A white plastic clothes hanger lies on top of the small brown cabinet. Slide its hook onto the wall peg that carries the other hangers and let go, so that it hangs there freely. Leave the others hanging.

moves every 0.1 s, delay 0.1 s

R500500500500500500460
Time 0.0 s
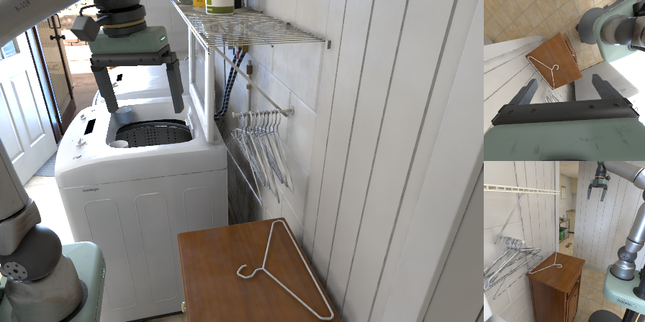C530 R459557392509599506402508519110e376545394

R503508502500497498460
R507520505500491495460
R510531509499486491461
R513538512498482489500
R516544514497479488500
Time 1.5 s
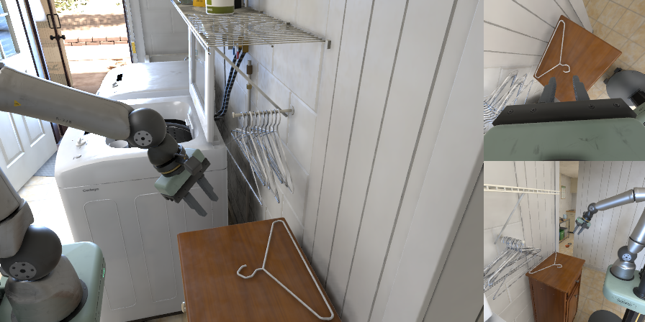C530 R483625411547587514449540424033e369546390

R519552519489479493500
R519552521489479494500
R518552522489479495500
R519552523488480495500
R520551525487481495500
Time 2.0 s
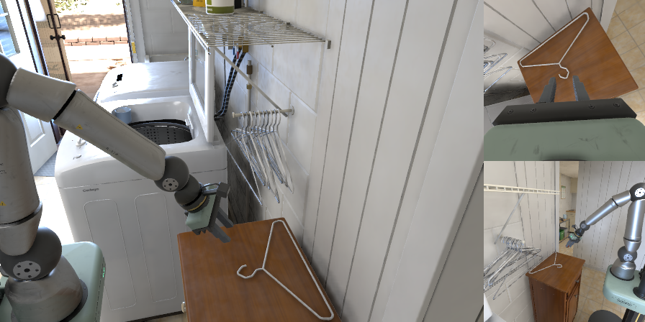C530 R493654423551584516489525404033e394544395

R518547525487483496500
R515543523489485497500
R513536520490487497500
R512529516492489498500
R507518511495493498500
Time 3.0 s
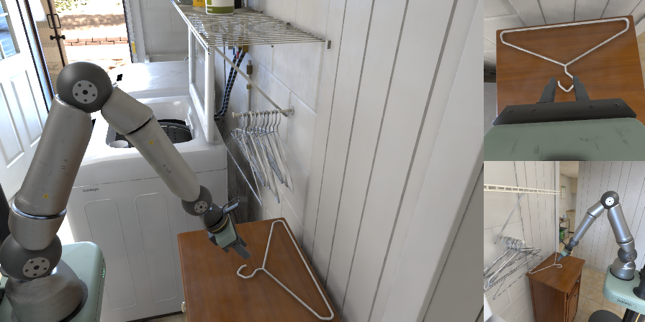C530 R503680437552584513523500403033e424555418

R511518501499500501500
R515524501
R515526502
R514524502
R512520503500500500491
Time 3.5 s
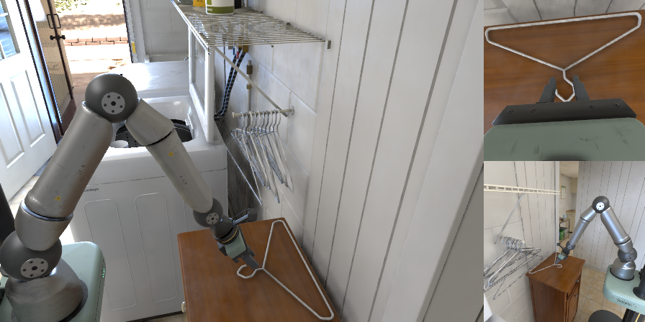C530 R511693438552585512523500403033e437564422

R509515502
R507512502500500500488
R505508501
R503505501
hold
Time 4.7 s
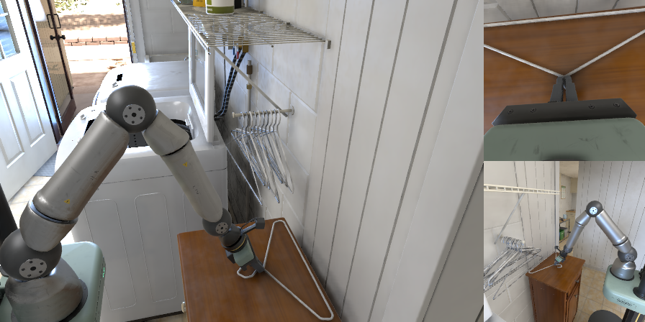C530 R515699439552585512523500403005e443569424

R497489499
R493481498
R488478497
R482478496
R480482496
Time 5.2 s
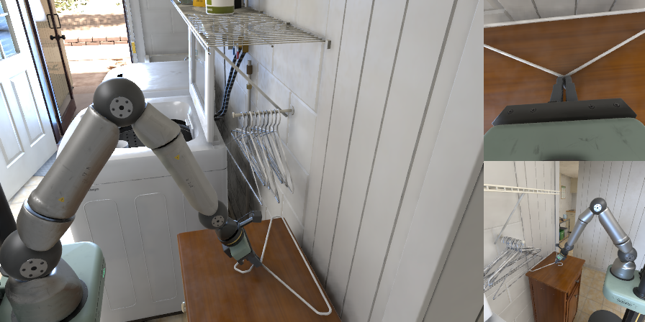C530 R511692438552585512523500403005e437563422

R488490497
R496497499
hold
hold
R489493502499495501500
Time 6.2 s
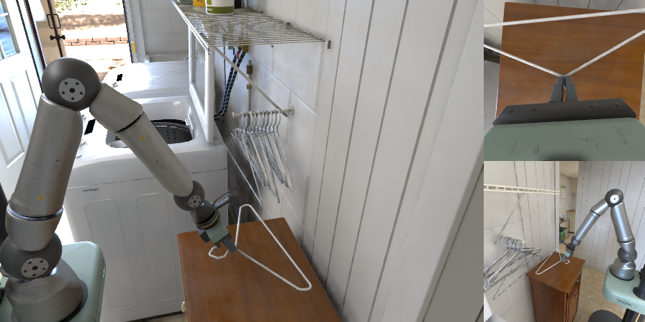C530 R492678439543589515541495409005e418551412

R448467507491484504500
R449467507490485503500
R450467509489484501500
R452467510489483498500
R455468511489483495500
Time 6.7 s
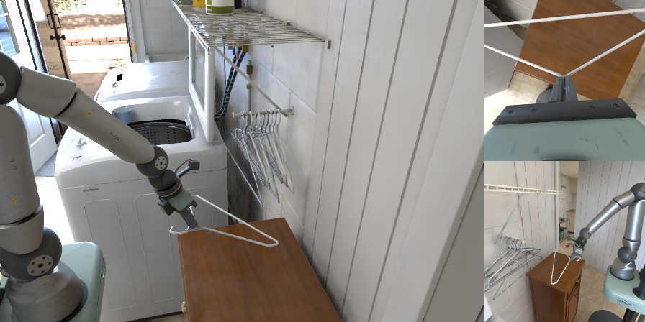C530 R464659443535593510567483428005e391544396

R459468513488482493500
R465470516487480492500
R471473518488478490500
R479476520488477489500
R485479521489477488500
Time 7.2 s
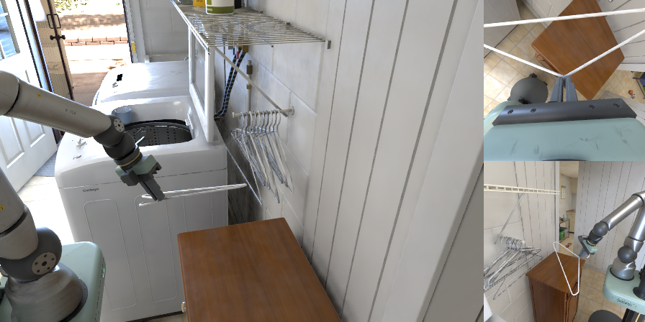C530 R443643450546589504583459463005e376546381

R492482523489477488500
R497484524489476489500
R502487525489476489500
R507489525488476489500
R510490526487477490500
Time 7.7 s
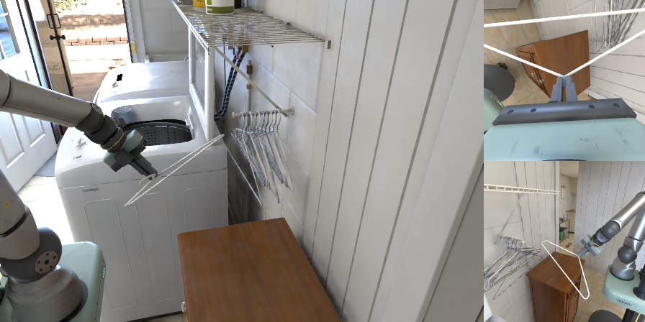C530 R439633463561578510577438512005e376545382

R513491527487477490500
R517492528487477490500
R519493528486478491500
R521494528484479491500
R523494528483480490500
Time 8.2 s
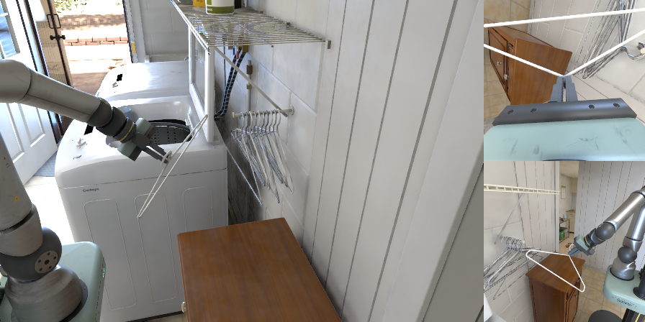C530 R447628478569570519549436559005e382544391

R525495529483481490500
R526495529483482490500
R526495529482482489500
R527494530482483489500
R527494531482484488500
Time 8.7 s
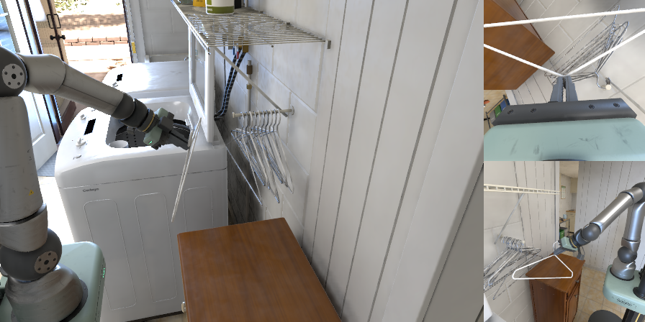C530 R461625494574564522511457589005e392545406

R527495531481484488500
R524496529483485489500
R521495526485488490500
R516496521488490491500
R512497517491492493500
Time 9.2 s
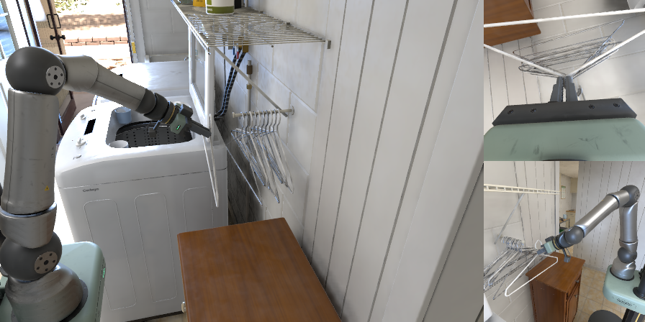C530 R475623511580556523478491597005e402549421

R506498510495495496500
hold
hold
R500500499
R502500500
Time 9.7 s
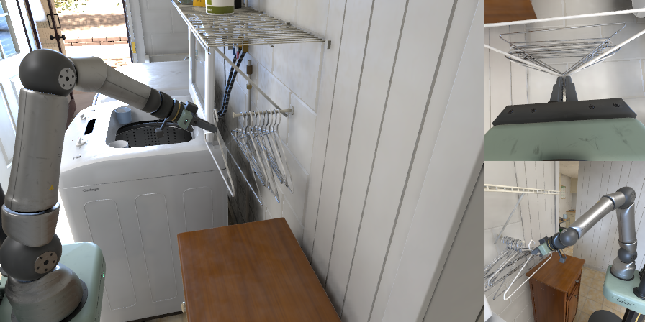C530 R479622516581552525470501595005e404551424

R508498501
R514497503
R517497504500500501500
R518498504
R519498504
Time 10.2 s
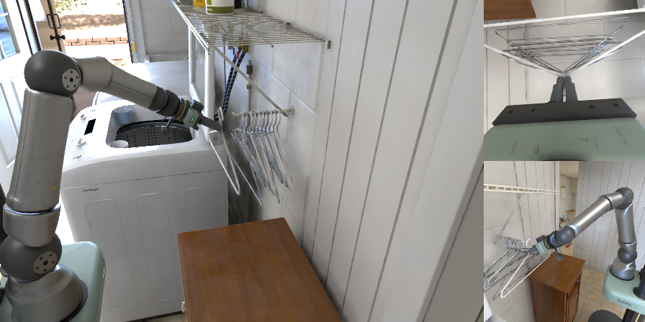C530 R484621517581553525470501596005e406552425

R519500504
R519501504
R517502504
R512506503
R507508502
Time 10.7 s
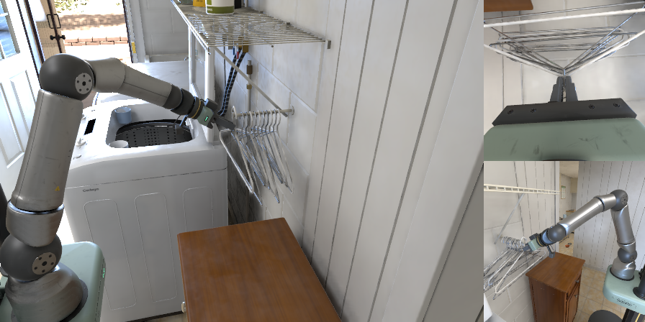C530 R495621519581553525470501596005e412555429

R504509500
R501508500
R500505500
hold
hold
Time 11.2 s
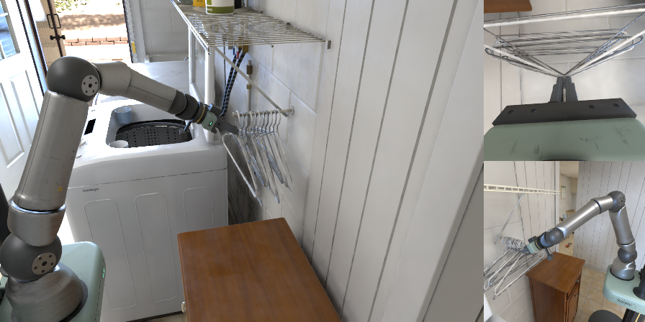C530 R496625519581553525470500596005e413556431

hold
R501502501
R501504501500500500528
hold
R500501500
hold
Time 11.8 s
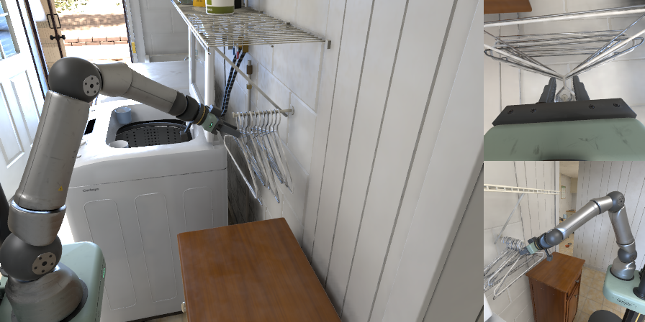C530 R497626520581553525470501596033e413556431

R499500500500500500522
R493497498
R485494497500500500540
R474491494500500500540
R466489491500500500526
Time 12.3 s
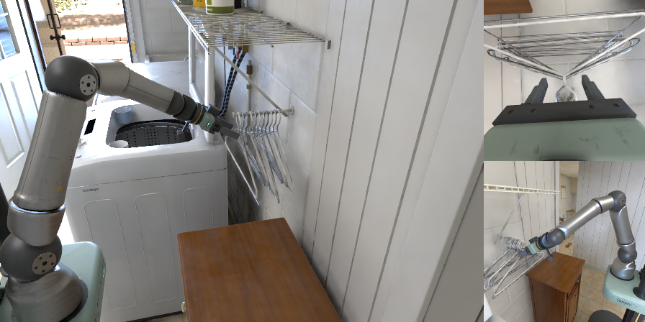C530 R493625519581553525470500595084e412555430

R459485490
R456484490
R457485490
R461486491
R470489492
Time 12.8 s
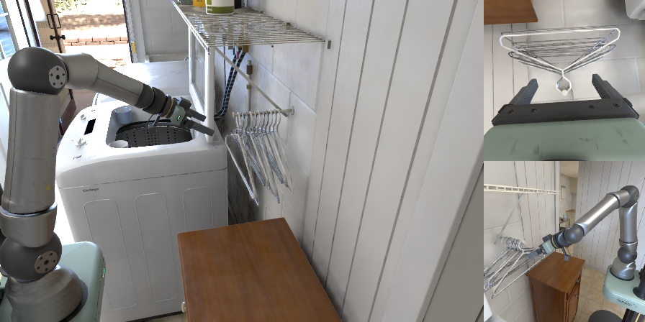C530 R471617514581553525470500595110e400549420

R478492495
R489496497
hold
R500500500
hold
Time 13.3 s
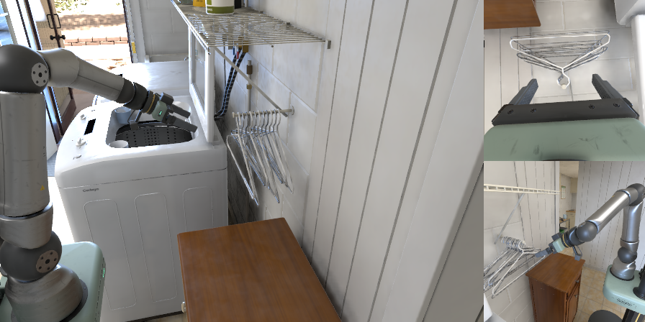C530 R461614511581553525470500595110e396547415

hold
hold
hold
hold
hold
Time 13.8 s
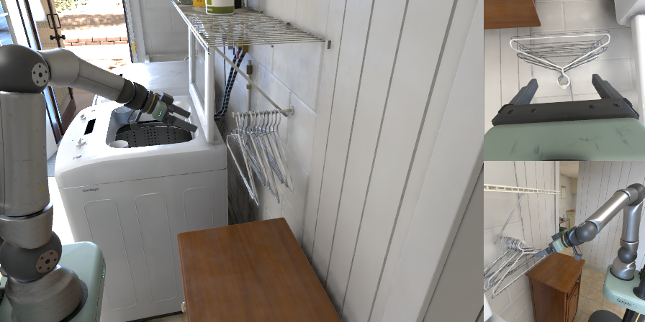C530 R461614511581553525470500595110e396547415

hold
hold
hold
hold
hold
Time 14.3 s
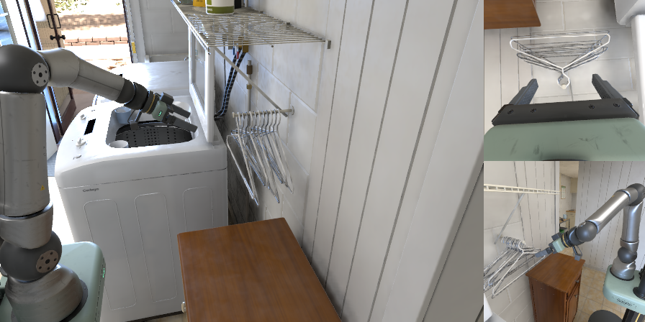C530 R461614511581553525470500595110e396547415

done
